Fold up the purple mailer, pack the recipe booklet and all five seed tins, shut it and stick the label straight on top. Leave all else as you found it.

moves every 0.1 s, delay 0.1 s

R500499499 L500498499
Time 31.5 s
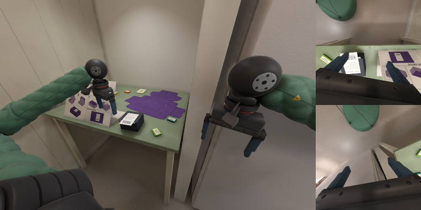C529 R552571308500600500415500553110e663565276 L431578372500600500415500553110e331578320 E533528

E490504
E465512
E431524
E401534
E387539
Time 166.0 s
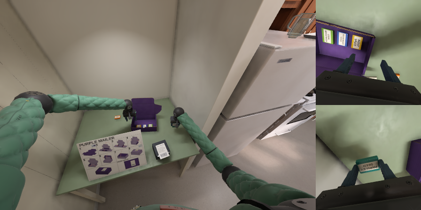C542 R536706408499598518400500495059e601671291 L430700415499600507400500491085e359577330 E495541

R452483520 L447499503503498501500e482501485
R453486518502500500500 L450501507503498501500e487505488
R452489517 L454505513502497501500e496510495
R452493515502500500500 L460508524502497501500e507514503
R449496514 L466512534503498500500e517520510
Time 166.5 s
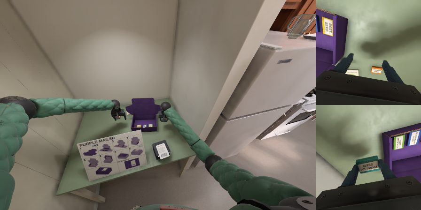C542 R510700419500598521400501495059e582669304 L404703422498599511401499487085e352578323 E495541

R449498514502500501500 L470515539503498500500
R449497514 L472516539503497501500
R449500513 L473515540504497501500
R451503513501499500500e457483524 L475513537504498501500
R466519513500499500500 L485507521
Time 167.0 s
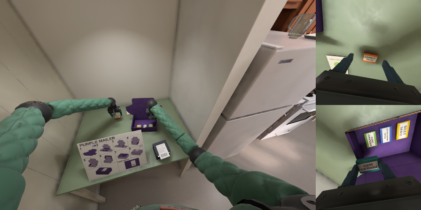C542 R480702427499597523400501495059e561664314 L387713444497599516402500482085e363590328 E495541

R480535512498500500500
R492541508497500501500 L501497499
R499540504497500501500
R503532501
R502524500
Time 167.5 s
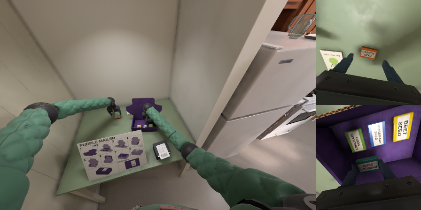C542 R477722430499598518400500495059e551661316 L387713445497598517402500482085e365591329 E495541

R502518499500500500500 L502498499500499500500
R501513499
R501506499
R501500499500500500500
hold
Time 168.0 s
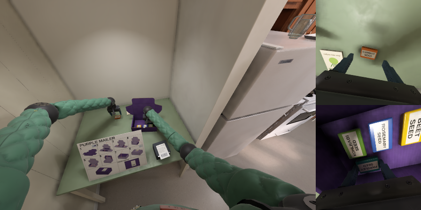C542 R477727431499598518400500495059e550661316 L387713445497599517402500481085e365591329 E495541

hold
R501499498500500500514 L499510502
R501495498500500500511 L498521504500501500500e532529511
R501476499 L499524504
R501454498 L499517503
R501445493e505493510 L501513501
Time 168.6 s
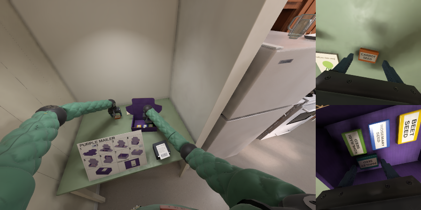C542 R477718430499598518400500495070e551662316 L386723447497599517402500482085e372599331 E495541

R502447488 L500510499
R502466491 L501506500
L501503500
L501502499
hold
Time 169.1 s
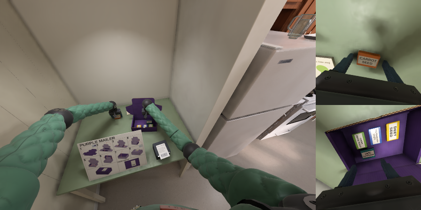C542 R477704427499598518400500495070e554661317 L385728448497599517402500482085e376603332 E495541

R501498499
hold
hold
hold
hold
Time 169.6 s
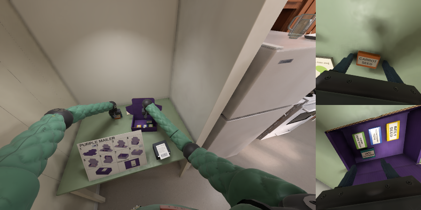C542 R477704427499598518400500495070e555661316 L385728448497599517402500482085e375603331 E495541

R502499499
hold
L502497499
hold
hold
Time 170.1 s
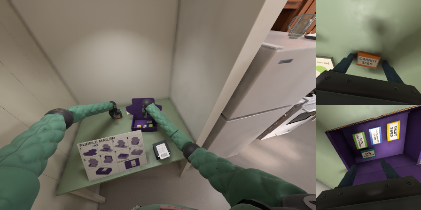C542 R477704427499598518400500495070e555662316 L385728448497599517402500482085e376603331 E495541

R522490491506500500500 L501496498501500501460
R543483484512500501500 L501497498501500501460
R556488481515500501500 L502496498500500500460
R552494484514500501500 L502494498500500500460
R533499491509500500500 L501487499500500500460
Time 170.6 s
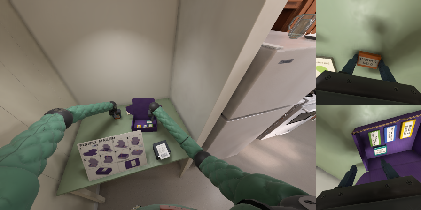C542 R496700421498593536400500495070e576670303 L385727448497598517402500482059e375603332 E495541

L499479500500500500490
R500499500 L499465500500500500490e496484504
L500457499500500500490e491477504
L500467499
R502498498 L502485498
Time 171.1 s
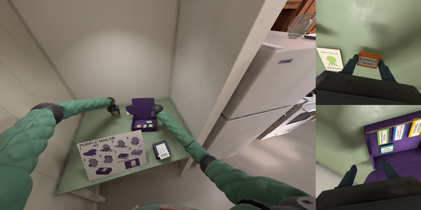C542 R499700420499592539400501495070e579671301 L385712448497598517402500482059e367591330 E495541

hold
hold
hold
hold
L501497498
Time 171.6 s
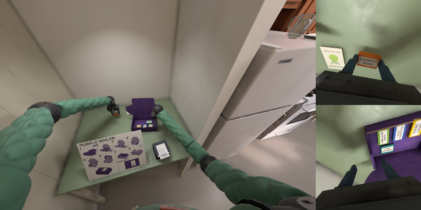C542 R499700420499592539400500495070e579671301 L385712448497598517402500482059e367591331 E495541

hold
hold
hold
hold
L502497499
R501499500 L503497499
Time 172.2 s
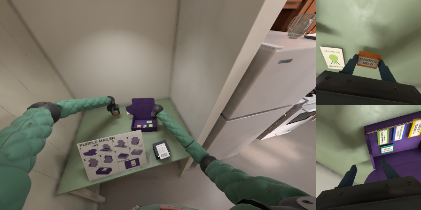C542 R499700420499592539400500495070e579671301 L385712448497598517402500482059e366591331 E495541

hold
R501499499
hold
hold
L511490480501501501500
L522484461501502501500
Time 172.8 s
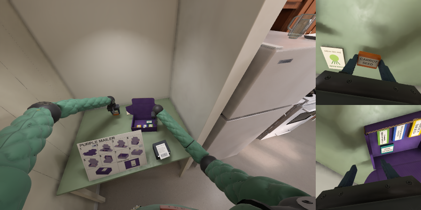C542 R499700420498592539400500495070e579671301 L387711445497598518402500483059e363589329 E495541

L525480453501502500500e475480487
L526481453501502499500e480483489
L527482454500503500500e484486490
L531484457500503500500e489491493
L540487472501502500500e502497503
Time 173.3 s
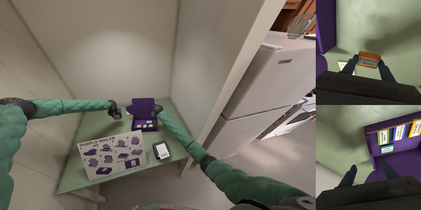C542 R499700421498592539400500495070e579671302 L402702422497598520401500487059e349576321 E495541

L549492488501502500500e517503515
L555495499500503500500e528507523
L555497506501503500500e533509526
L556497508e536511526
R501498498 L555497508501502501500e538510526
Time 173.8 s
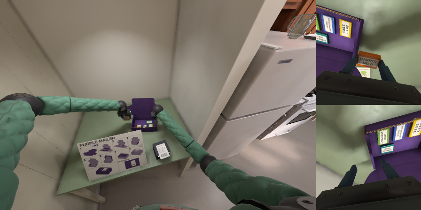C542 R499700421499592539400500495070e579671301 L432700422498598522400500491059e359577329 E495541

L555497508502503501500e540512525
L552501509e541515523
L542516511499502500500e544523521
L528531512497502500500e543529517
L515539508497501499500e536535510
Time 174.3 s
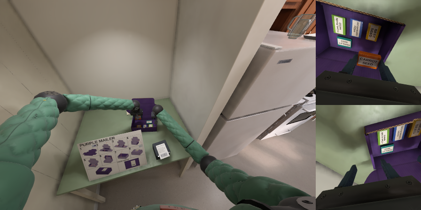C542 R499700421499592539400500495070e578671302 L452707428498598521400499495059e378584340 E495541

L505538505498500499500e529534505
L500531502499500500500
L499524499
L500516499500500500500
L500512498
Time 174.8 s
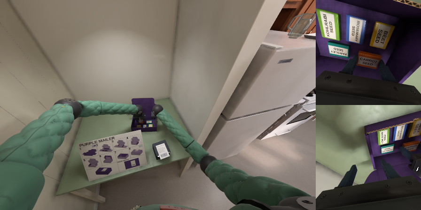C542 R499700420499592539400500495070e578671301 L453724429499598518400500495059e386595341 E495541

L500508499
L501506499
hold
hold
hold
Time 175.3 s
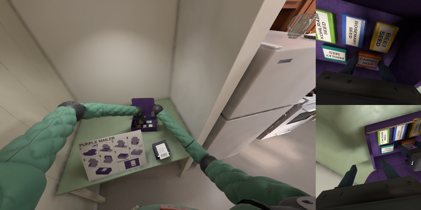C542 R499700420498592539400500495070e578671301 L453727429499598518400500495059e387598340 E495541

hold
L500498498499500500500
L500499499499500500514
L501499499500500500511
L501498499
hold
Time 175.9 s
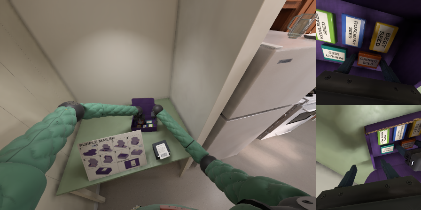C542 R499700421498592539400500495070e578671301 L453727429499598517400500495073e387598340 E495541

hold
hold
L501486498e505496504
L501463497e495482504
L499447495e486473502
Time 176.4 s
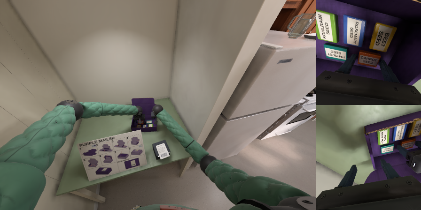C542 R499700420498592539400500495070e578671301 L453720429499598518400500495070e385593340 E495541

L496444491e482471500
L485454487500499500500
L467470485499497500500
L453484485499497500500e469493483
L446494486499497500500e470497481
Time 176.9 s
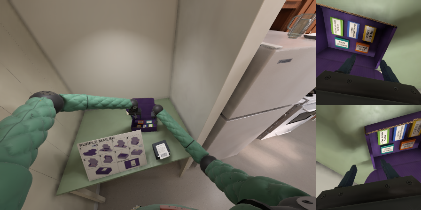C542 R499700421498592539400500495070e578671302 L440701423499598518400500492070e367579335 E495541

R497507502501500500500 L446498487500496500500e473497482
R491523506503500501500 L445498486500496501500
R490534507503500501500 L447497488500496501500
R495537504 L447499491499496500500e478504480
R499534500 L451501502500497500500e488505488
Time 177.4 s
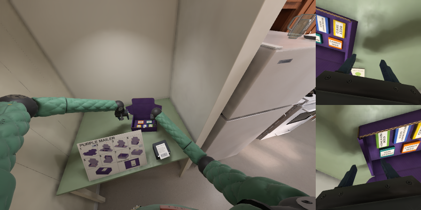C542 R496713423498591541400500495070e575672300 L412701417497599517401500485070e350576322 E495541

R501529499501500500500 L457502520500496500500e503509501
R502518499 L466504536500496500500e518515513
R502508499 L474505546500496501500e529521520
L484507549500497501500e540525527
L494508551500497500500e550530531
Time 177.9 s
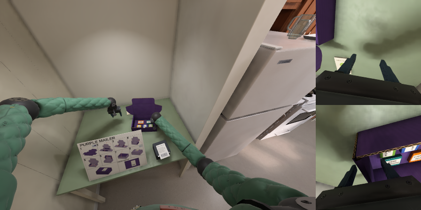C542 R496722423498591542400500495070e574673299 L394704436496599516402500479070e357582326 E495541

L502507554501496500500e561533533
L508509553501496501500e573538534
L510506539
L508502518501499501500
hold
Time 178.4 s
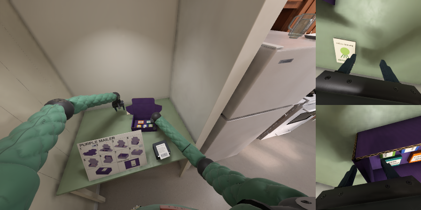C542 R495722423498591542400500495070e574673298 L395708458496599516403500474070e379592338 E495541

hold
hold
hold
hold
hold
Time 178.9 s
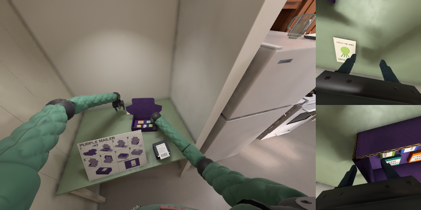C542 R496722423498591542400500495070e574673298 L395709459495599516403500474070e380593338 E495541

hold
hold
hold
hold
hold
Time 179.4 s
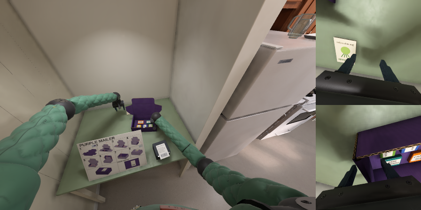C542 R496722423498591542400500495070e574673298 L395708459495599516403500474070e379592338 E495541

L500497498
hold
hold
R500498499
hold
hold
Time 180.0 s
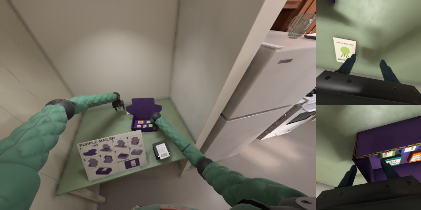C542 R495722423498591542400500495070e574673298 L395708458495599516403500474070e379592338 E495541

R502499498 L502497498
R504499497 L504497497 B501501500
R505499497 L505497496 B503503501
R506498497 L506497496 B504504501
R506498496 L506498496 B504505501
R508498495 L509498495 B505506501
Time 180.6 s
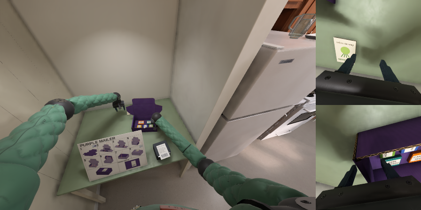C542 R497722422498591542400500495070e575674297 L397708458495599516403500474070e378592338 E495541

R510498493e506498502 L510497494 B506507501
R512499493 L512497494 B507507501
R513499492 L513497493500501500500 B507508502
R514499491 L515497492 B508509502
R514499491500501500500 L514498492 B509510502
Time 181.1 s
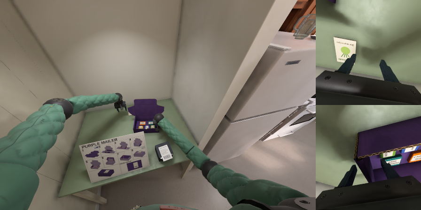C542 R502722418498591542400500495070e581674294 L402708455495599516403500475070e376591338 E495541

R514498491 L516498492e513504505 B510510502
R515499490 L517498491 B510511502
R517499490 L519497491 B510512502
R517499489 L518498490500501500500 B511512502
R517498489500501500500 L517497490 B511512503
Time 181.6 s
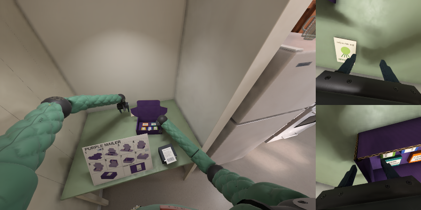C542 R511722414498591542400500496070e588676289 L411708451495598517403500475070e375588338 E495541

R518499488 L519497490 B512513503
R518499488 L518498490 B512513502
R518499489 L518499490e513504506 B511512502
R517499489500501500500 L519498489500501500500 B511512503
R518499488 L519497490 B511513503
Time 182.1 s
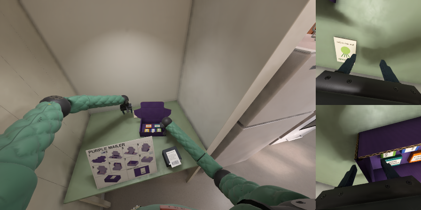C542 R520722408499591542400500497070e596676283 L420709446496598517403500476070e376586339 E495541

R518499489 L517497490 B511512502
R516499489 L517498490 B511512502
R515499490 L516498491 B510512502
R514498491500501500500 L515499492500501500500 B510511502
R514498490 L515498491 B509510502
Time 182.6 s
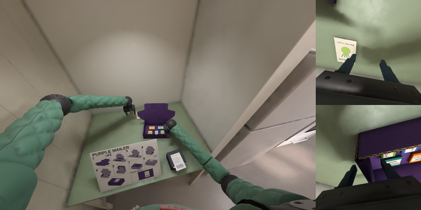C542 R528722403499591542400500498070e603676277 L429708442496598517403500477070e376586339 E495541

R513499491e510497498 L513498492e512504506 B508509502
R513499491 L513497492 B508508502
R511499492 L511498493 B507508501
R510500493 L510499493 B507507501
R508499494500501500500 L508499494499501500500 B506506501
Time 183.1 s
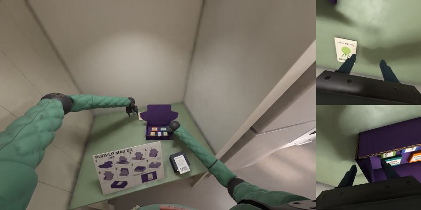C542 R534722399499591542400500498070e609675273 L435708439496598517403500477070e377585340 E495541

R506498495 L507498495 B505505501
R505498496 L506498496 B503504501
R505498497 L504498497 B502503501
L503498497 B502502500
R501499498
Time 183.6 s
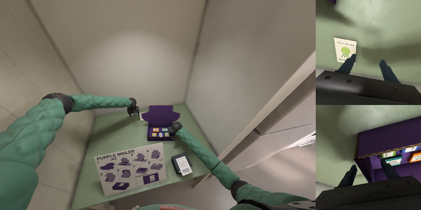C542 R537722397500591542400500499070e611675271 L438708437496599516402500478070e378585341 E495541

R501499499
hold
hold
hold
L506505518498498499540
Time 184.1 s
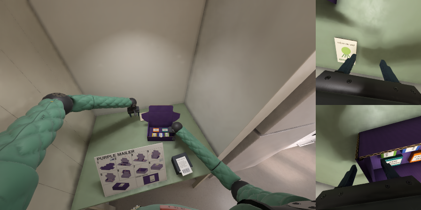C542 R537722397500591542400500499070e611675270 L438708437496599516402500478070e378585340 E495541

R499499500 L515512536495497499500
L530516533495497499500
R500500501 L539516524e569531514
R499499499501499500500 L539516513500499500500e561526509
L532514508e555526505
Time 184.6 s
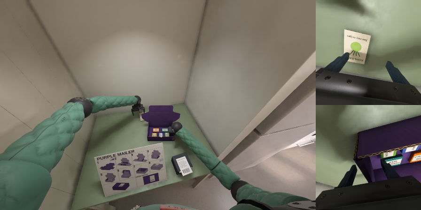C542 R537723397500591542400500499070e611675270 L451716451497599510403500474110e405598347 E495541

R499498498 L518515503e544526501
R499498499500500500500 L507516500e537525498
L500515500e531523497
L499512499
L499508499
